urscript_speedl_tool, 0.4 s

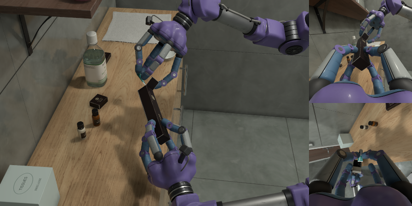R -36 658 964, -61 62 -49, 77 61 -19, 50, tips 0 -15 177, 16 2 177, 0 54 183, -54 0 183. L 5 707 758, -28 -21 94, 81 -57 12, 27, tips 0 26 179, 25 0 180, 0 -21 179, -26 0 179. Camera 873, 0 63 78, 100 0 0

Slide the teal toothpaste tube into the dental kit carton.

speedl(in_tool([-0.009, 0.005, 0.003, -0.02, -0.02, 0.15]), a=5) # right
rq_move(191) # right
set_thumb([0.000, 0.000, 0.000]) # right
set_index([0.000, 0.000, 0.000]) # right
set_middle([0.000, 0.000, 0.000]) # right
set_ring([0.000, 0.000, 0.000]) # right
speedl(in_tool([0.000, 0.000, 0.000, 0.00, 0.00, 0.00]), a=5) # left
rq_move(239) # left
set_thumb([0.000, 0.000, 0.000]) # left
set_index([0.000, 0.000, 0.000]) # left
set_middle([0.000, 0.000, 0.000]) # left
set_ring([0.000, 0.000, 0.000]) # left
